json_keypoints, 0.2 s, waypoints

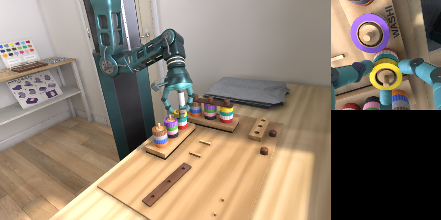R 274 146 97, 0 0 -100, -98 18 0, 41, tips 0 -29 152, 25 14 152, -26 15 153. Base. Camera 893 -65 436, -87 22 -45, 29 95 -10
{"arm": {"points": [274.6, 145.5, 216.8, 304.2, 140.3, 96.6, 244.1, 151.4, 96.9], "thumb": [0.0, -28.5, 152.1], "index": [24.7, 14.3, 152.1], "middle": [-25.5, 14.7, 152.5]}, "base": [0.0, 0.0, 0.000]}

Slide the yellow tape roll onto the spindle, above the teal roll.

{"arm": {"points": [274.3, 145.2, 214.2, 296.6, 141.5, 94.1, 251.3, 149.9, 94.3], "thumb": [0.0, -21.2, 149.8], "index": [14.6, 7.8, 148.0], "middle": [-14.4, 8.2, 148.2]}}
